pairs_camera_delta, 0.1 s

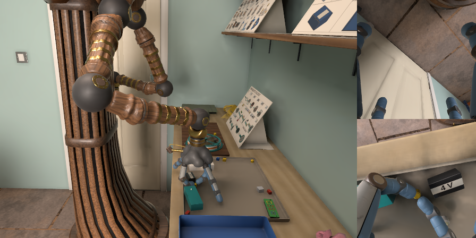R 67 267 1111, -3 95 31, 83 -15 54, 11, tips 0 -15 163, 146 0 157, 0 16 163, -146 0 157. L -454 -23 1989, -2 95 31, -1 31 -95, 195, tips 0 110 179, 110 0 179, 0 -110 179, -110 0 179. Base. Camera 611, 2 -95 -31

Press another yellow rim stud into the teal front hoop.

R: grip=-11 thumb thumb_x=+0 thumb_y=+4 thumb_z=+0 index index_x=-1 index_y=+0 index_z=+0 middle middle_x=+0 middle_y=-5 middle_z=+0 ring ring_x=+0 ring_y=+0 ring_z=+0 | L: position x=+0 y=+0 z=+0 | base forward=+0 left=+0 turn_left=+0.0
